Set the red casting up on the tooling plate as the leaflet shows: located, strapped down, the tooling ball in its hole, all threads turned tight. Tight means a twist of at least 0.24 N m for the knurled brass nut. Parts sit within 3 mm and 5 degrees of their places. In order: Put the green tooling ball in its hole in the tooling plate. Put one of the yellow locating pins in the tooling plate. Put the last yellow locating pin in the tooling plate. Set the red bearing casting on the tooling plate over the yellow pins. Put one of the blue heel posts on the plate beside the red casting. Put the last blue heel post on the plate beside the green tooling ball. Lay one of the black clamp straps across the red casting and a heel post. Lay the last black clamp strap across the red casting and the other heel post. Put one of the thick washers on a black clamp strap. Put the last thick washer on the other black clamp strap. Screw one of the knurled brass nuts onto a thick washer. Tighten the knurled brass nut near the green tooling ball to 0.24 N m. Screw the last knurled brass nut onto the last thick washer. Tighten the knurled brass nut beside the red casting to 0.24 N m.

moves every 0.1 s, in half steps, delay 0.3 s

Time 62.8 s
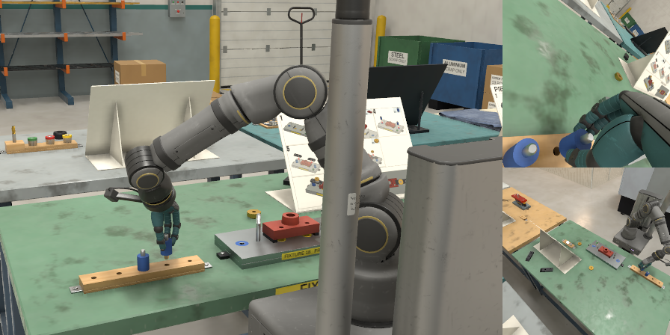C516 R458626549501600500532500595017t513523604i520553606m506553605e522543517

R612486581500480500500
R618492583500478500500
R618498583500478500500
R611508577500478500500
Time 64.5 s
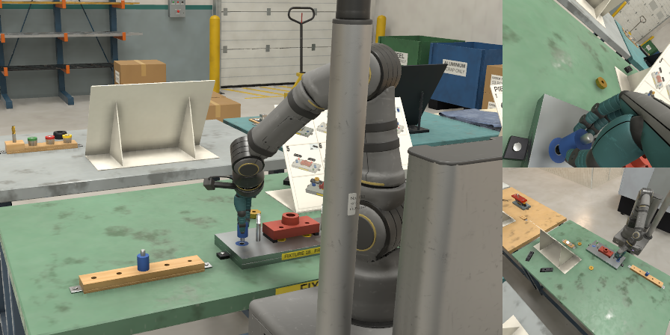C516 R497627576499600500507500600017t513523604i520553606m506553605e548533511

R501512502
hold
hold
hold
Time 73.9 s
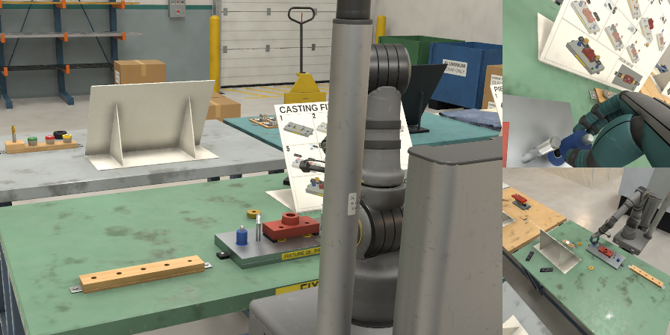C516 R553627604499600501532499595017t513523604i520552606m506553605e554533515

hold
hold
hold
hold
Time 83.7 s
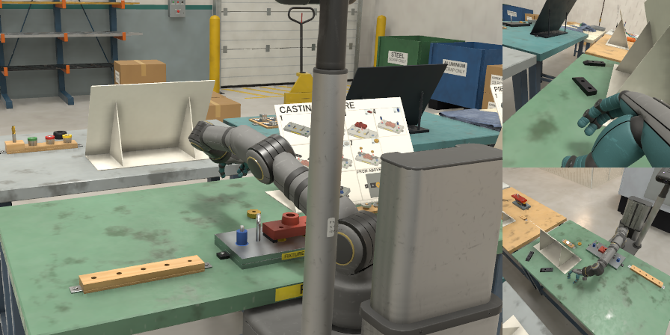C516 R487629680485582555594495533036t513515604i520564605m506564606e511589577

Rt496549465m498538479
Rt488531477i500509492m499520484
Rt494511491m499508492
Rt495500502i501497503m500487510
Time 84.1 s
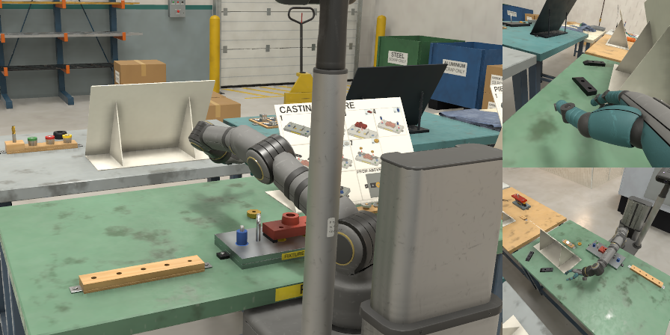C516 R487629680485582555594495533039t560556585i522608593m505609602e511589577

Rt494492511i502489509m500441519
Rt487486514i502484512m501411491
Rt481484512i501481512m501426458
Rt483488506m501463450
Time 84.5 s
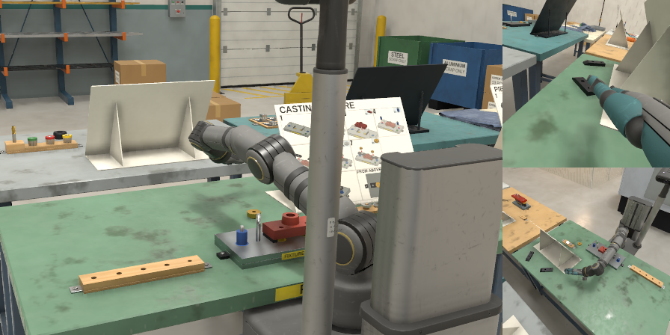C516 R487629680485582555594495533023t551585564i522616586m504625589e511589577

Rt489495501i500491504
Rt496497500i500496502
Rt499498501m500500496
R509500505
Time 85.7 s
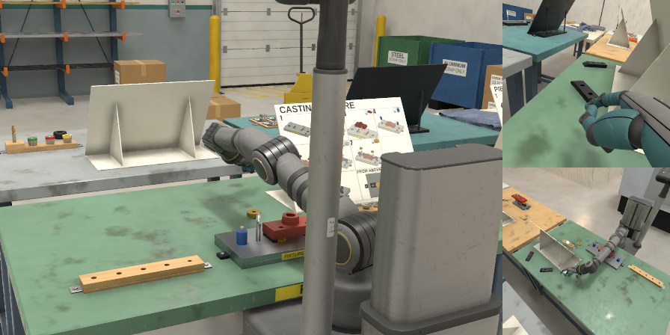C516 R498632688485583554594495533000t527566579i524592602m505534554e515591582

R562524534
R545518524
R528510514
R517506508
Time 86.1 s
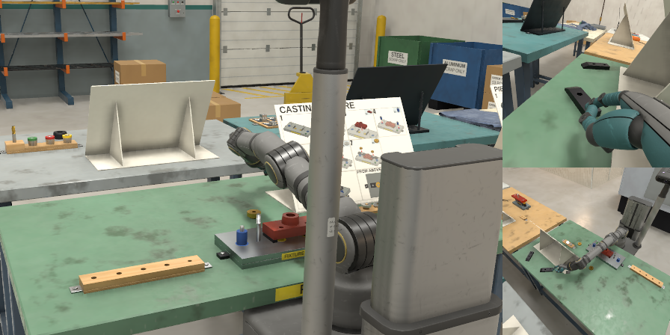C516 R513637698485583554594495533000t527566579i524592602m505534554e522596588

hold
hold
R503500501
hold
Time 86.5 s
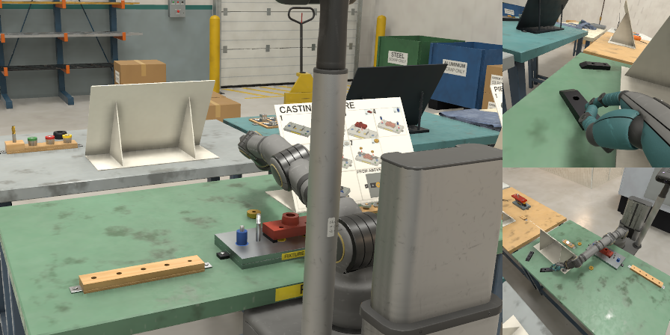C516 R519639701485583554594495533000t527566579i524592602m505534554e525597590

hold
R500506500
R500512500501500502500
R500514500
R502512499
hold
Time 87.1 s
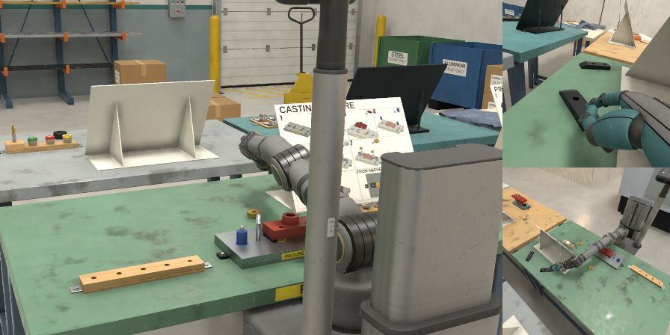C516 R519640702485582555594495533000t527566579i524592602m505534554e525598590

R499506498
R490504496
R478504490
R462502481
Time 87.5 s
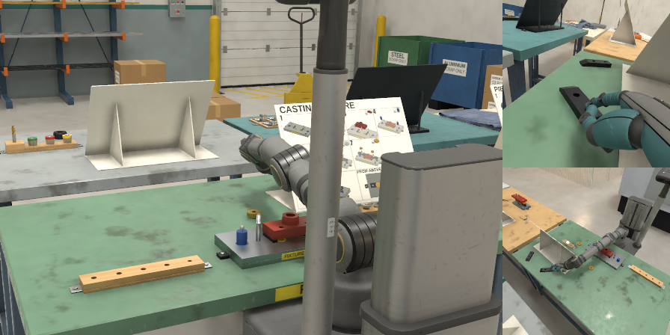C516 R519642701485582555594495533000t527566579i525593602m505534554e524598590

R447500472
R432498463i499497501
R422498455
R415500449
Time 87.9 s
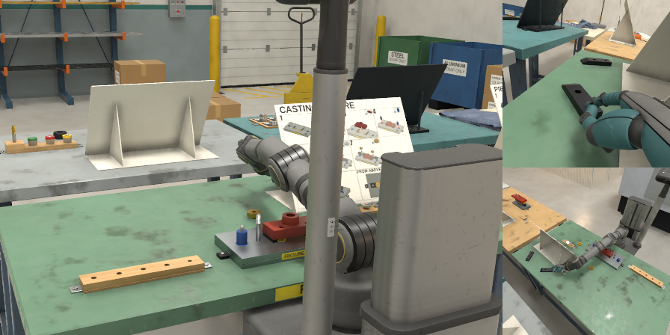C516 R516642700485582555594495533000t527566579i525594601m505534554e523597589

R411500444i498496501
R413500443
R415500443i498495502
R419502443
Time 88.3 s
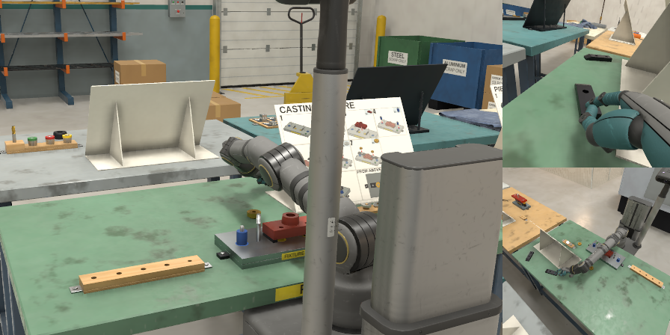C516 R505642694485582555594495533000t527566579i525594601m505534554e517596585

R423502441i498495502
R425502441
R429502439
R431502440i498495502
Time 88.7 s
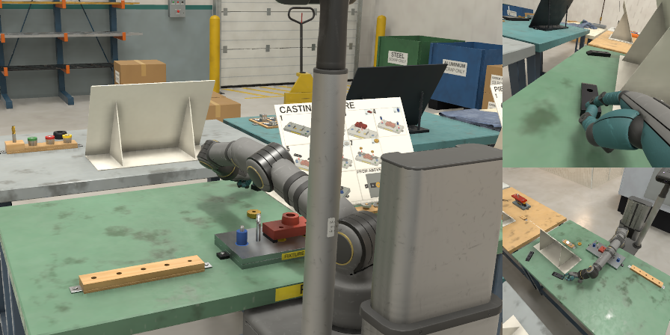C516 R490642684485582555594495533000t527566579i525594601m505534554e511595579

R434502441
R440502445
R447502451
R457504460
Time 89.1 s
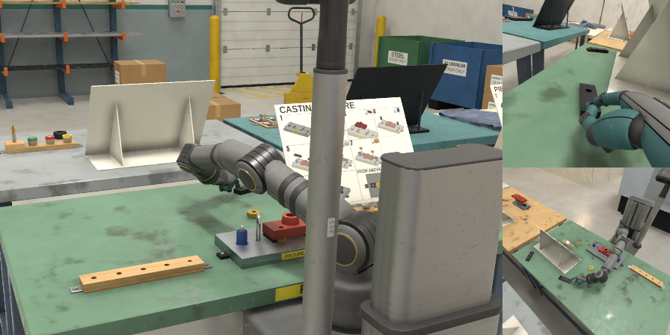C516 R478642674485582555594495533000t527566579i525593602m505534554e506594574

R464504467i497496501
R475502476
R481502482
hold
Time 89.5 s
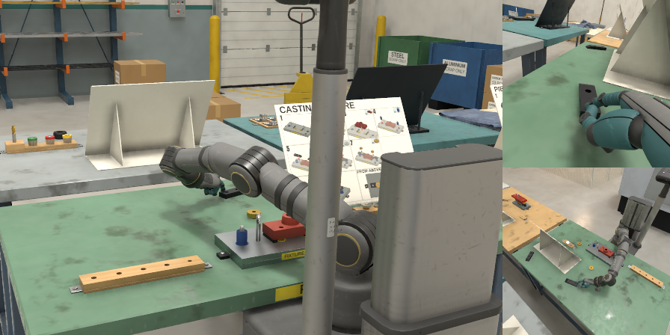C516 R469642666485582555594495533000t527566579i525592602m505534554e502594570

R497502497i498496502
R498492501
R500478500
R501462502
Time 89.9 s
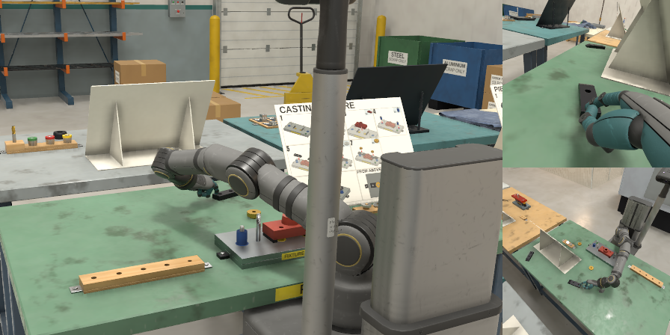C516 R466642662485582555594495533000t527566579i524592602m505534554e501595568

R503448501i499499500
R503450503i501503499
R503460501i502504498
R503474501
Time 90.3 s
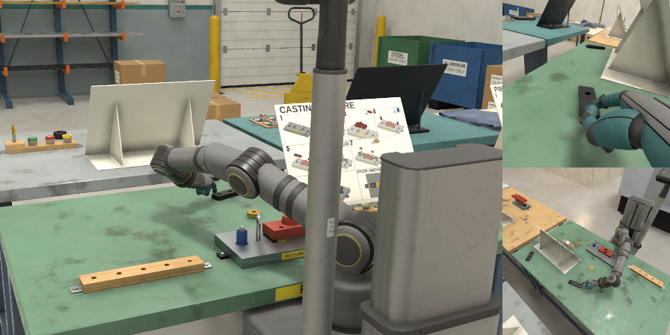C516 R465639662485582555594495533000t527566579i522589604m505534554e501594568

hold
hold
hold
hold
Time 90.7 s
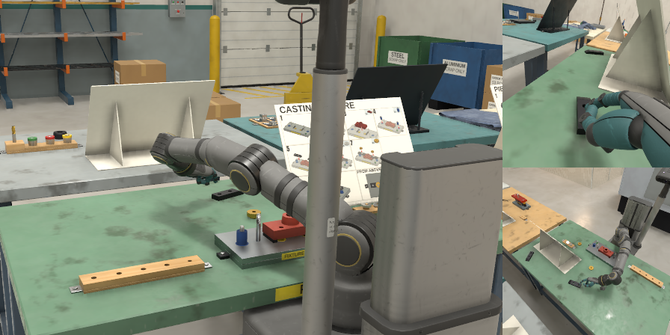C516 R465632662484582555594496533000t527566579i524592602m505534554e502593569

Rt500499502m500500501
Rt499487513i499499501m500499510
Rt495462525i497498502m500509534
Rt490440524i496497503m500535548
Rt488439512m501554539
Rt489456500m501548518
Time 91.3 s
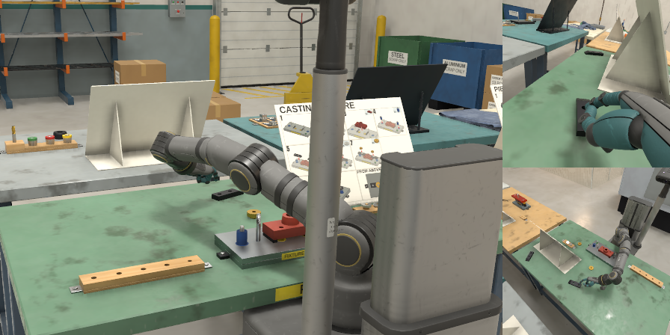C516 R465632662484582555594495533000t527563583i524592602m505533556e502593569

Rt494476496m500526502
Rm500511500
Rt499496499m500504500
hold
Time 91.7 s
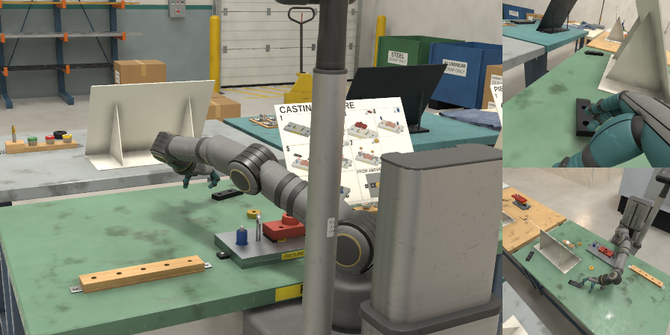C516 R465632662485582555594495533071t516500606i520588605m505579606e502593569

hold
R507484506495486498500t500504501i500499500m500499500
R514472512490468496500t500511502i500493501m500494500
R526466521481436491500t500516501i500489500m500488500
R538472527475410487500m500488500
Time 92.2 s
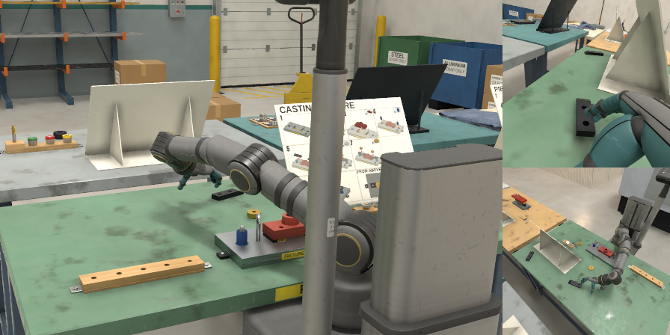C516 R465632662485582555594495533081t513489603i520587605m505589605e502593569

R544480531472390479500t500509500m500488500e597404509
R545486535474378474500t500503500i500495499m500495500e606430531
R543490536480374469500t500502500i500496500m500495500e607458548
R542490537485372465500t500504500i500499500m500499500
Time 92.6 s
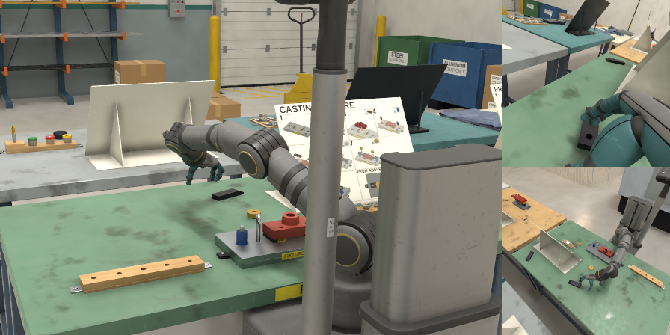C516 R468628665475588541581496559061t513504605i520575606m505579605e509581567

R542492537493372464500t500510499i500499500m500497499
R542494537497374462500t500501500i500499500m500499500
R540500533505378465500t500497500m500499500
R537508530508388468500
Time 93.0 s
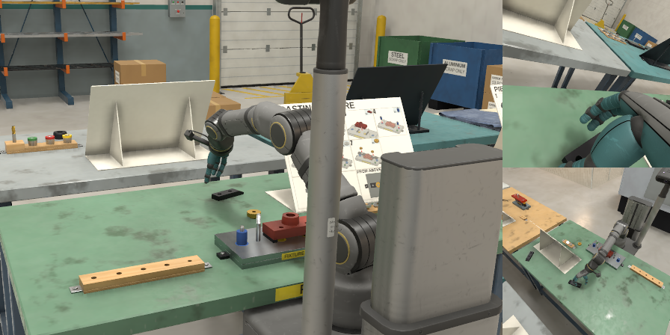C516 R475627669473596509524498597052t513508605i520572605m505572605e525573573

R529518522508414479500
R522526517507442486500
R512522508504468494500
hold
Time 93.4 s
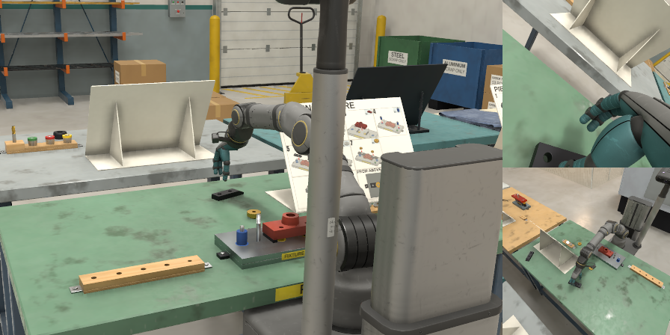C516 R481627674493600497457500590050t513509605i520571605m505571605e536578584

R503504501
hold
hold
hold
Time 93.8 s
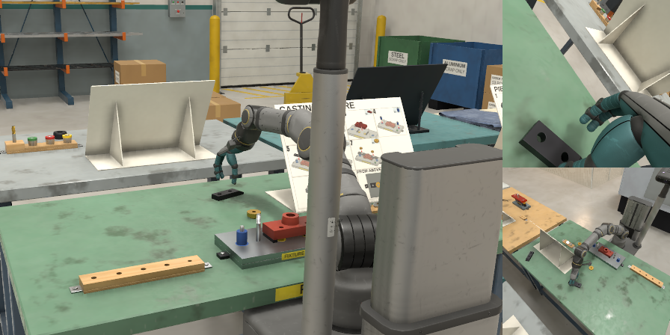C516 R484631676500600500435500576051t513508605i520571605m505571605e539583588

R501518497500498500500
R500534496500494500500
R500546496500492500500
R500546496500492500500
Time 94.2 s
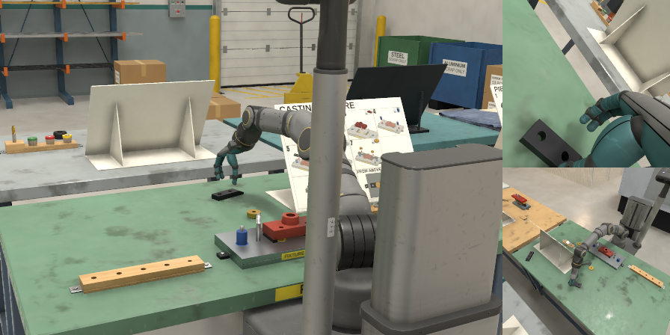C516 R484631676500600500435500576051t513508605i520571605m505571605e539583588

R500538496500494500500
R501530497
R502518499
hold
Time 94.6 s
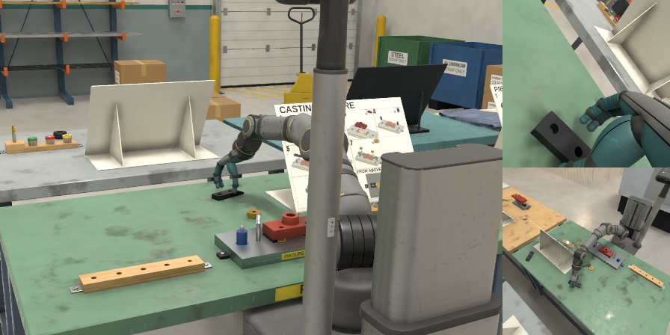C516 R484638675500600500432500573051t513508605i520571605m505571605e541584589

hold
hold
hold
Rt500505500i500495500m500495500
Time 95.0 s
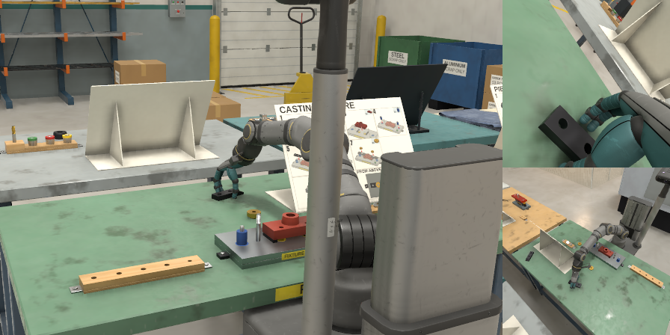C516 R484641675500600500431500572051t513508605i520571605m505571605e541585589

hold
Ri500495500m500495500
Rt500504500i500495500m500495500
Rt500504500i500495500m500495500
Rt500504500i500495500m500495500
Rt500504500i500495500m500495500
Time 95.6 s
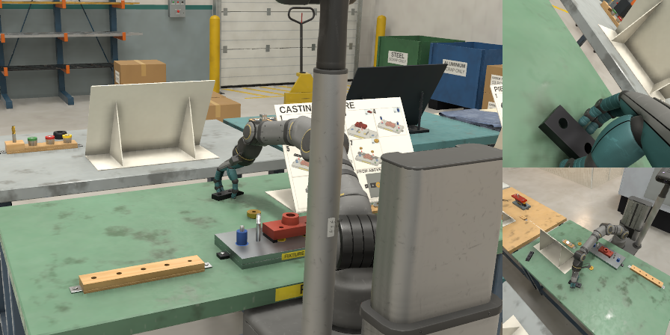C516 R484641675500600500431500572042t513512605i520566605m505566605e541585590

Rt500504500i500495500m500495500
Rt499505500i500495500m500495500
Rt499505500i500499500m501500500
Rt500504499i500498499m500498499
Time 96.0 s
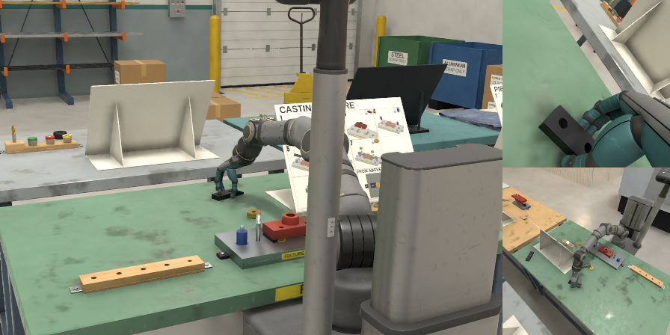C516 R484641675500600500431500572032t513516605i520560605m505560605e541585590

Rt501511497i499494498m500494498
Rt502518494i499490497m499490496
Rt502520494i499489497m500490496
R500494500m500490496
R500488500
R500478500
R502468499
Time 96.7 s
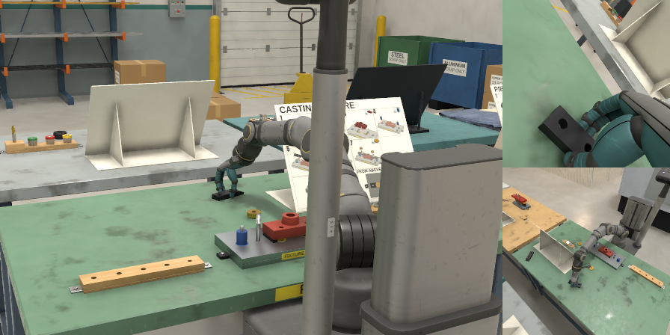C516 R484641675500600500431500572025t513520604i520557605m505557605e541585590

R502464499
R502460499
R500468500
R500478500
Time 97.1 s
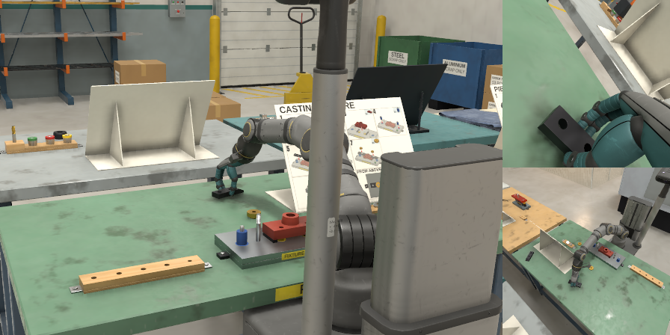C516 R484639675500600500431500572025t513520604i520557605m506557605e541584589

hold
hold
hold
R505482491
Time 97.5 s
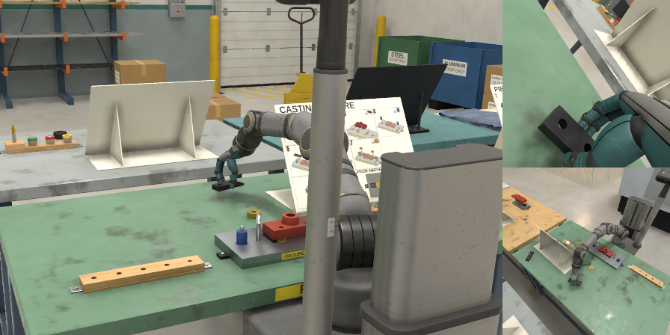C516 R484634675500600500431500572025t513520604i520557605m506557605e541583589

R510468478500502500500
R522466456500506500500
R532478437500510500500
R533492434500510500500
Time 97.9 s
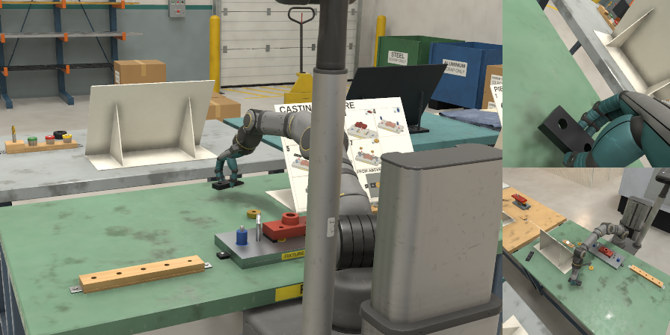C516 R484633675500600500431500572025t513520604i520557605m506557605e541583588

R528498443
R517500464
hold
hold
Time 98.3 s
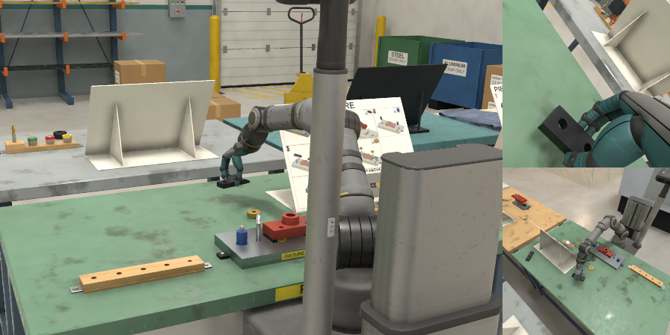C516 R489629665500600500434500576025t513520604i520557605m506557605e545572581

hold
Rt503520494m499490497
R500498500500502500500
hold
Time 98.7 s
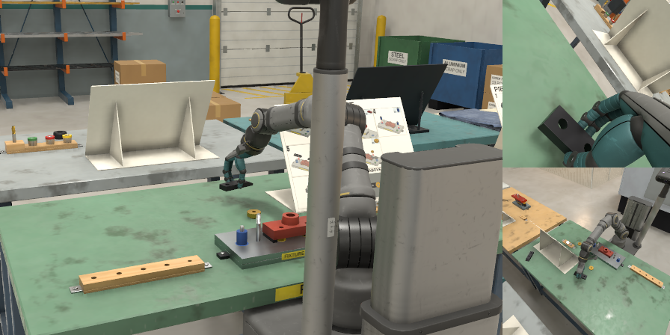C516 R490630662500600500435500576025t513520604i520557605m506557605e547568577

hold
R502496499500500500500
B496500500
B483500500
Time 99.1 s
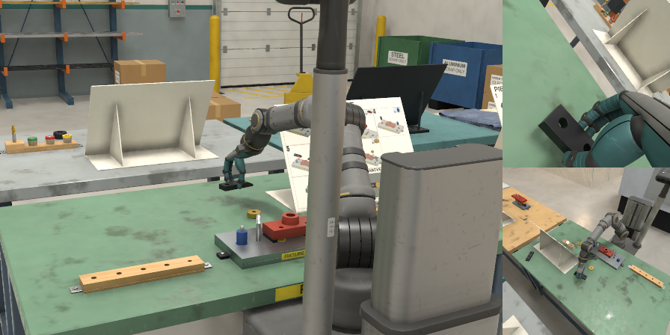C516 R490630662500600500435500576025t514520604i520557605m505557605e547568577

B467500500
B456500500
B455500500
B464500500
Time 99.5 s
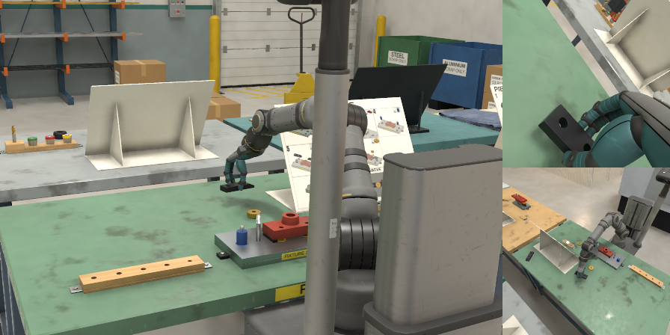C516 R492630659500600499435501576025t514520604i520557605m505557605e548568574

B480500500
R498502505
hold
hold
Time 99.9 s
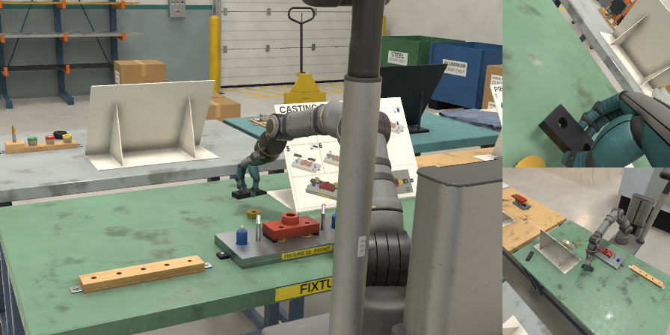C516 R500629643500600500435500576025t514520604i520557605m505557605e556568559

hold
hold
Rt500520494
hold
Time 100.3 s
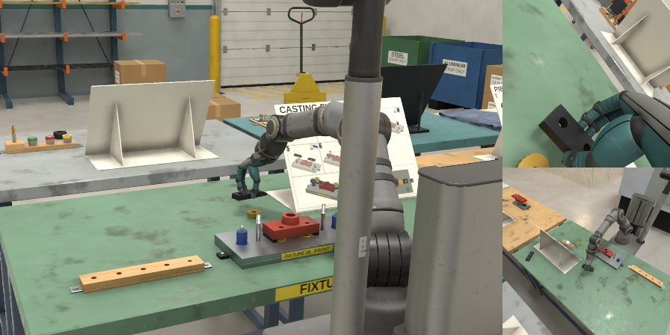C516 R500630643500600500435500576025t514520604i520557605m505557605e557568558

hold
R500496500
R500486500e500488500
R500468500e500470500
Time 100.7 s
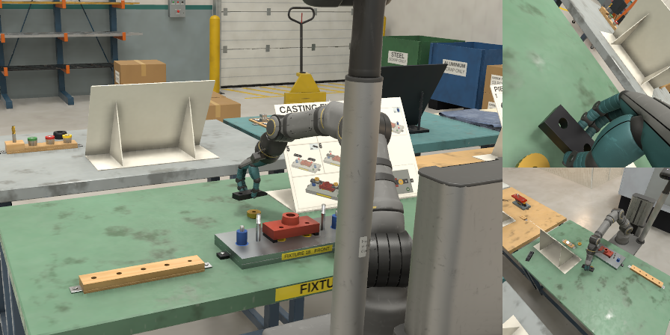C516 R500630643500600500435500576025t514520604i520557605m505557605e557568558

R502448499e500452500
R502434499e499444498
R502430499e499442498
R500436500e499444498
